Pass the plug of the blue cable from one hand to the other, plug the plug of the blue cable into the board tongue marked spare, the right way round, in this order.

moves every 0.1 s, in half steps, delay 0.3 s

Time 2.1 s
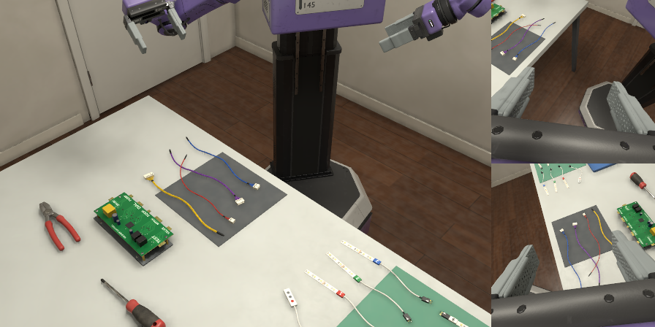C541 R444649530546556431416504447094e434678625 L577654533420556521534513593094e674625586

hold
R500502500 L500502500
R500512500e500512500 L500512500e500512500
R500526500e500526500 L500524500e500526500
R500540500e498540499 L500540500e500540500
R500550500e500550500 L500550500e500550500
R500560500e505556504 L500562500e500556500
R500560500e506556505 L500562500e500556500
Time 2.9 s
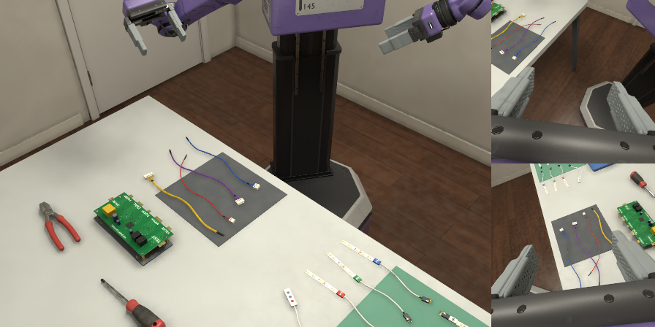C541 R444652530546556431416504447094e434682625 L577657533420557521534513593094e674629586

R502556501e505552504 L500556500e500552500
R502552501e502550501 L500552500e500550500
R500552500e500550500 L500550500e500550500
R500548500e498548499 L500548500e500550500
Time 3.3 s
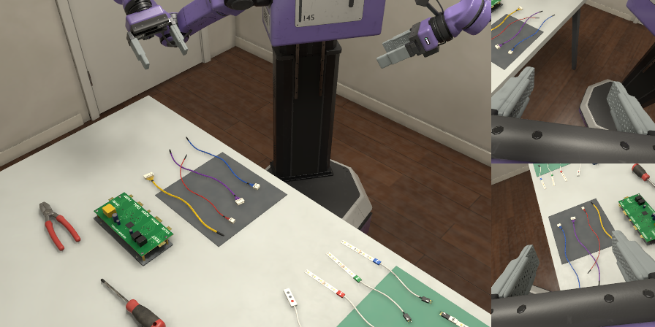C541 R444661530546556431416504447094e434689626 L577666533420556521534514593094e674637586

R500548500e498548499 L500548500e500548500
R500548500e500550500 L502550501e500550500
R500548500e498548499 L502548501e500548500
R500546500e498548499 L500546500e500548500
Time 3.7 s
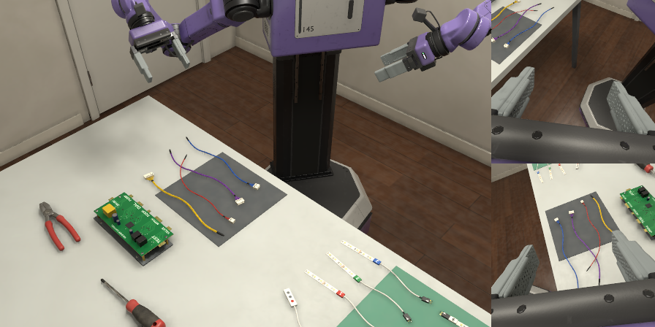C541 R444671530546556431416504447094e435699626 L577675533420556521534514593094e674645586

R500548500e500548500 L500548500e500548500
R500548500e500548500 L500548500e500548500
R500548500e500548500 L500548500e500548500
R500546500e498548499 L500546500e500548500
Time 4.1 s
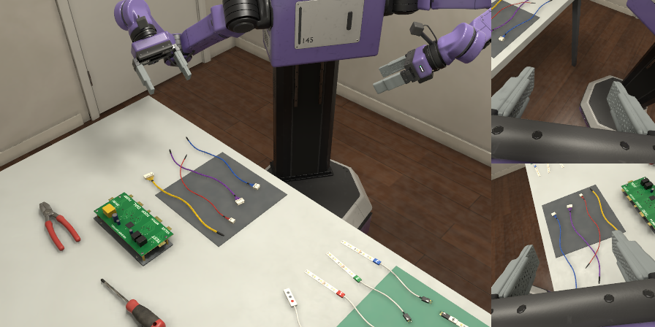C541 R444679530546556431416504447094e434707626 L577684533420556521534514593094e675654586

R500546500e498548499 L500546500e500548500
R500542500e497546498 L500542500e500548500
R500532500e494540495 L500532500e500542500
R500518500e495526496 L500520500
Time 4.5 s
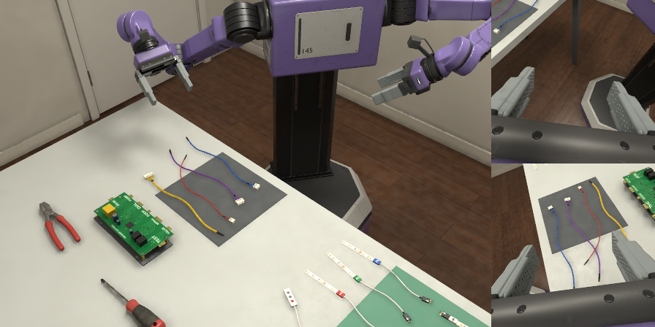C541 R444688530546556431416504447094e434716626 L577692533420556521534513593094e674663586

hold
hold
hold
R509496492500492500460 L475506486500498500460
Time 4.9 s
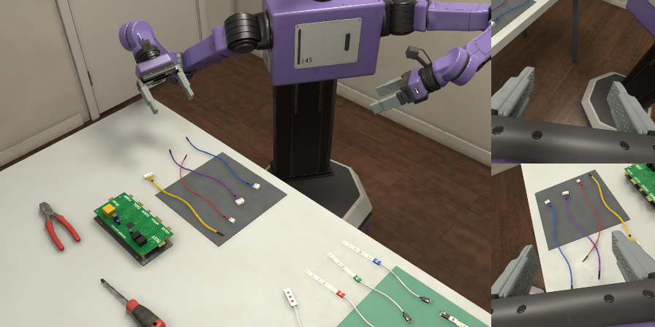C541 R444694530546556431415504447094e433723625 L577699533420556521534513593094e674670586

R516490482498484499460 L449512468501496498460
R521484473498476499468 L422518450500494497460
R523480467497472498500 L407522441500492497479
R528476464497468498500 L399522437500492497500
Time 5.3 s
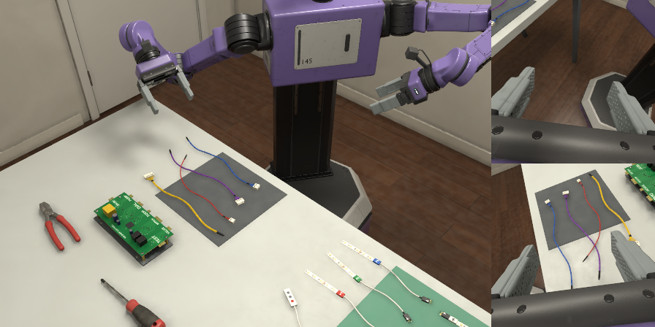C541 R445694530547556432416504446077e433723624 L576699533420556521534514593080e674670585

R534474463497464498500 L398524436500492497500
R533472460497462498500 L396524435500490497500
R533472460497462498500 L397524433498490499500
R533472460497464498500 L396524435498490499500
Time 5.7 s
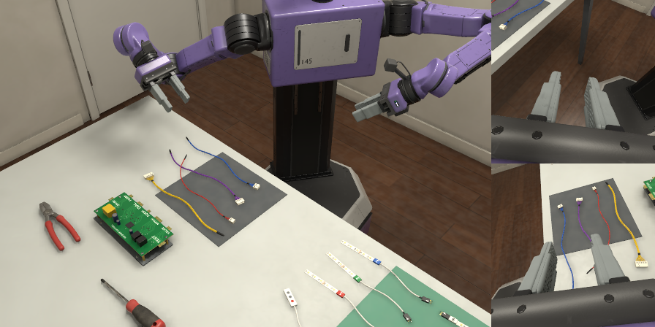C541 R449690525558555440426504432045e428718617 L561702523421558518531513594032e664669572

R533472460495464496500 L396524435498490499500e403504443
R532472462495462496500 L396524435500490497500e395502449
R532472462495462496500 L397524433500490497500
R532472462497462498500 L397524433500490497500
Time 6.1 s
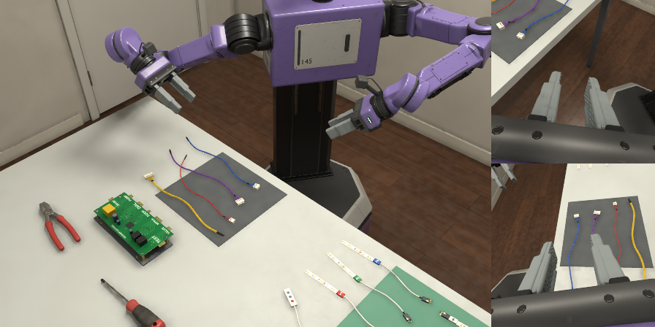C541 R455686517571553454444503417045e422709607 L543707512421559515527512596032e649670559

R531472460497464498500 L398524436498490499500
R528472464497466498500 L396528438498490499500
R526474467497468498500 L400534443498490499500
R522478471497472498500 L412542457500490497500
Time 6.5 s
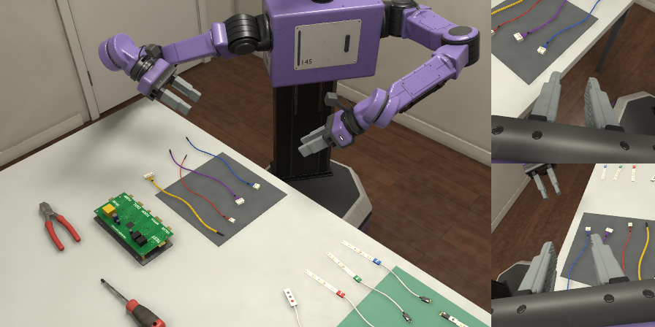C541 R461681510581551472466502406045e418698597 L524711500421561511522511597032e629671551

R521482476497476498500 L427548474498492499500
R517484481497480498500 L447546487498494499500
R515488484497484498500 L465540493498494499500
R510492490498490499500 L481526498498496499500
